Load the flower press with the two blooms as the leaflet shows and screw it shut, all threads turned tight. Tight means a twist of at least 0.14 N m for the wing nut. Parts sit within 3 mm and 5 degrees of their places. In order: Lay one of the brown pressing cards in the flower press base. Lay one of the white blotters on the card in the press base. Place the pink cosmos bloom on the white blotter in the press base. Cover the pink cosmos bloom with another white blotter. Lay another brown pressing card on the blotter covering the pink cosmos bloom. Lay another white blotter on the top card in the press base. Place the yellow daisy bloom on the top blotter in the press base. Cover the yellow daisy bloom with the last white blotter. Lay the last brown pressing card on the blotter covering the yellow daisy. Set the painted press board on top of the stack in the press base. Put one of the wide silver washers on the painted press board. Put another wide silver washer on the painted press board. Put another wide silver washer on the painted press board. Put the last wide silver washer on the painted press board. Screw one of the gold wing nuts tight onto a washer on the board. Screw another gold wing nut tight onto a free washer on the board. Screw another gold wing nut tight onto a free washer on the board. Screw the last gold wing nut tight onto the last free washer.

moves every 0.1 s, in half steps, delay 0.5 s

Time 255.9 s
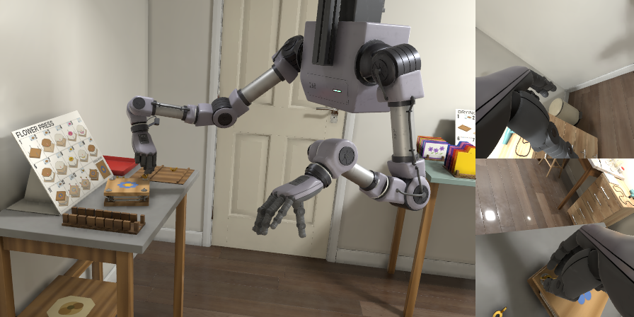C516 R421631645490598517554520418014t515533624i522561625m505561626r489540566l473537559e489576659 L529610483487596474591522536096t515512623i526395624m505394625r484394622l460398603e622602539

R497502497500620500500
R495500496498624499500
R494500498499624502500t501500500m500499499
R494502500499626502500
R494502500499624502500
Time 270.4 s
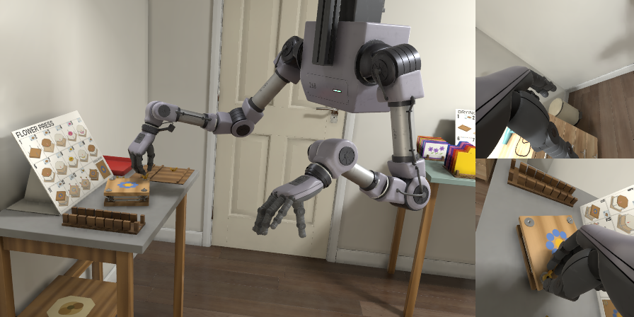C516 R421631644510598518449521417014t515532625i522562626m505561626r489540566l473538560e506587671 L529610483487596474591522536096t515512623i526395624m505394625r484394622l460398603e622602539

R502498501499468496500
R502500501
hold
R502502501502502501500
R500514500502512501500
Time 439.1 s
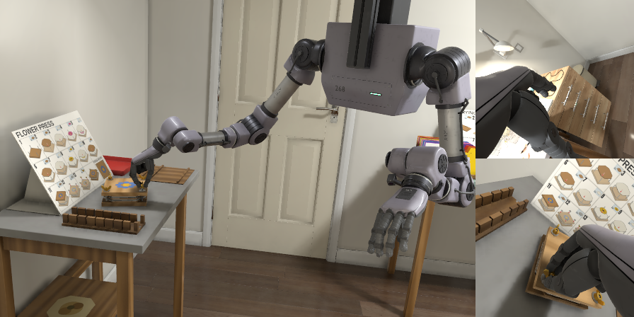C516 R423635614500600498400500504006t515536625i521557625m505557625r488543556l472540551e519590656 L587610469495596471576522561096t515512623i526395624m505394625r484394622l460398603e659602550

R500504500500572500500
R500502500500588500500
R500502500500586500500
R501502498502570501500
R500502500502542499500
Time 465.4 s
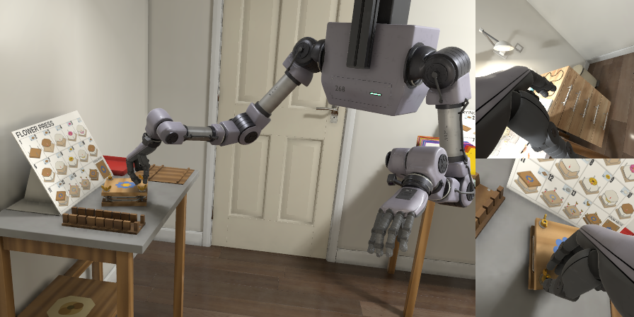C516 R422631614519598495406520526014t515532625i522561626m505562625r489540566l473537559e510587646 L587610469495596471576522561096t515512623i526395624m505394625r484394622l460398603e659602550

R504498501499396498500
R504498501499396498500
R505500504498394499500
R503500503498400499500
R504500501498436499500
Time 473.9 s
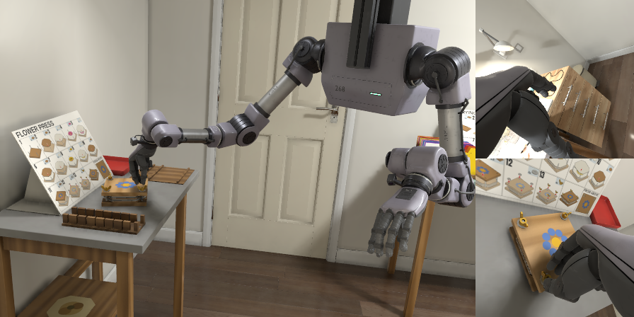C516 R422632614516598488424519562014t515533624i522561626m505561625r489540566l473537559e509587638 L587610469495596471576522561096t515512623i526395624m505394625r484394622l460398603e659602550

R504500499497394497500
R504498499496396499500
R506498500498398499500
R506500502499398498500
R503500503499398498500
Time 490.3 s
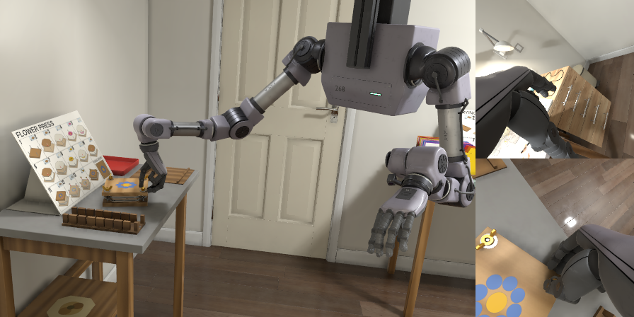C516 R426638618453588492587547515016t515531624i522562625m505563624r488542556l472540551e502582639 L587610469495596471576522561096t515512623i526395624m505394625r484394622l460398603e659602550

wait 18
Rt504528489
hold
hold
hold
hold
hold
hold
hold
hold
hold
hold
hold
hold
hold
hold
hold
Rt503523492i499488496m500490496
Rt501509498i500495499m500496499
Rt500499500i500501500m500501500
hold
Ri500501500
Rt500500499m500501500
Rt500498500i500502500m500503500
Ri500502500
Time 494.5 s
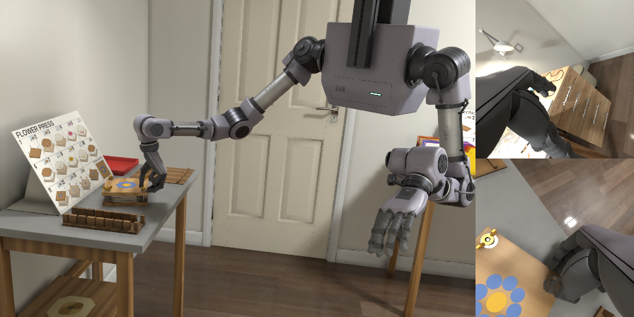C516 R426638618453588492587548515017t515531624i522562625m505563624r488543556l472540551e502582639 L587610469495596471576522561096t515512623i526395624m505394625r484394622l460398603e659602550

R500498500t500498500
R498490499i500501500m500499500r500499501l500500501
R498478499i500501500m500499501r500498505l500499504
R496470499m500500501r500497506
R498470499r500498507l500499504
R500480500r500499505l500499504
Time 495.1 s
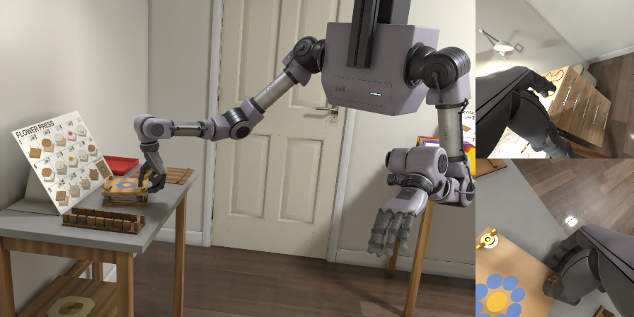C516 R425638618452588492586548515023t515528624i522566625m505567624r488543556l472540551e503582640 L587610469495596471576522561096t515512623i526395624m505394625r484394622l460398603e659602550

Rr500500504l500499504
Rl500499504
R500500500
R501498498t500498501i500502500m500502500r500500501
R505482495498508501500t500494501i501505500m500506500
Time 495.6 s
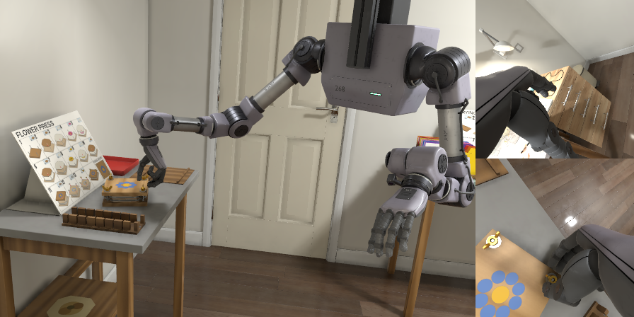C516 R425632618452587492586548515025t515527624i522567625m505567625r489540562l473539555e502581641 L587610469495596471576522561096t515512623i526395624m505394625r484394622l460398603e659602550

R511466491496518505500t500491501i501509500m500509500
R521454483493532509500t500489500i501511500m500511500
R532450474489546511500t500489500i501511500m500511500
R538450467486558515500t500488500i501511500m500511500
R541454464482564518500t500488500i501511500m500511500
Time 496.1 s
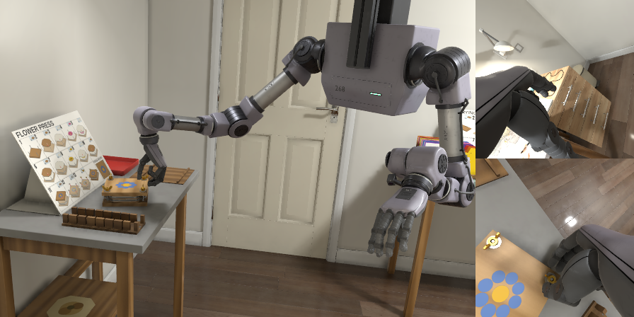C516 R425632618452588492586548515026t515527624i522567625m505567625r489540566l473538560e502581641 L587610469495596471576522561096t515512623i526395624m505394625r484394622l460398603e659602550

R544456462482566518500t500488500i501511500m500511500
R544456462482568518500t500488500i501511500m500511500
R540458461482564518500t500489500i501510500m500511500
R539460463484562518500t501489499i501511500m500511500
R533464470487554515500t501491498i501509499m500511500
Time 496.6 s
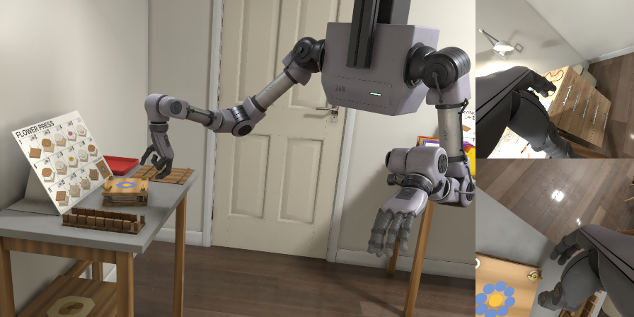C516 R431620613444583503581556483055t515512625i524582626m505582625r489540566l473538560e505582651 L587610469495596471576522561096t515512623i526395624m505394625r484394622l460398603e659602550

R526470474489544511500i501506499m500507500
R515480483492528506500
hold
hold
R499500502502500501500
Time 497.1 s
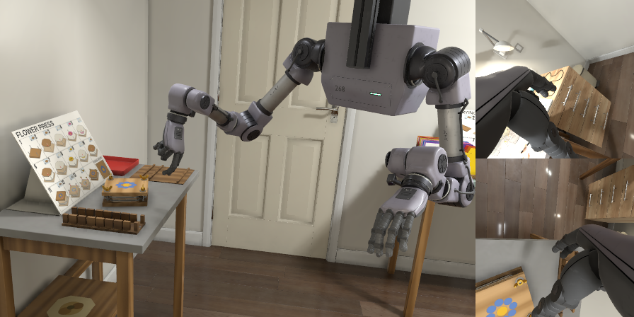C516 R442608605439575526546561436091t515494625i525599626m505599626r489540566l473538560e512587654 L587610469495596471576522561096t515512623i526395624m505394625r484394622l460398603e659602550

hold
hold
hold
hold
hold
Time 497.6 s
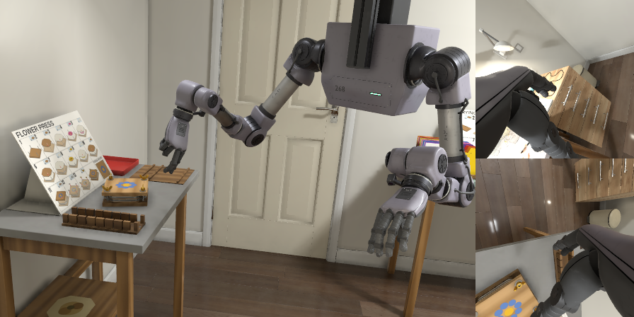C516 R445604602442573535528559424096t515488623i526606624m505606626r489540566l473538560e516590649 L587610469495596471576522561096t515512623i526395624m505394625r484394622l460398603e659602550

hold
hold
hold
hold
hold
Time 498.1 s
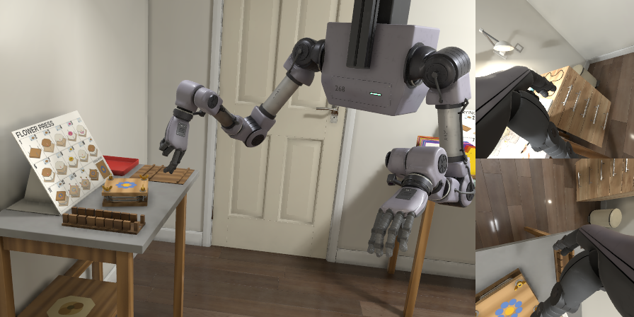C516 R445604602441573536528559425096t515488623i526606624m505606626r489540566l473538560e516590649 L587610469495596471576522561096t515512623i526395624m505394625r484394622l460398603e659602550

hold
hold
hold
hold
hold
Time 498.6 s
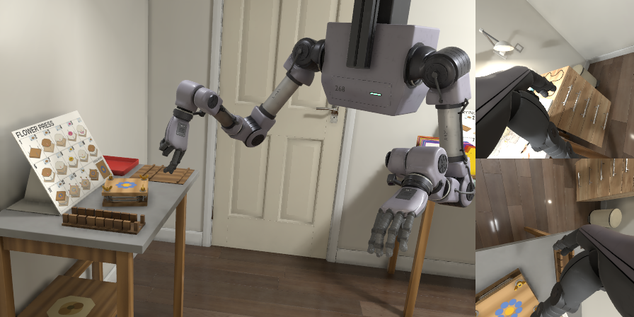C516 R445604602441573536528559425096t515488623i526606624m505606626r489540566l473538560e516590649 L587610469495596471576522561096t515512623i526395624m505394625r484394622l460398603e659602550

done
